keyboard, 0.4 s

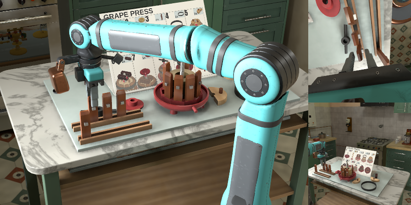R -183 808 1352, 0 100 0, 40 0 -92, 32. Camera 914, 0 52 86, 100 -1 0

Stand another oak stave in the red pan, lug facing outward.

> f1 e1 x32
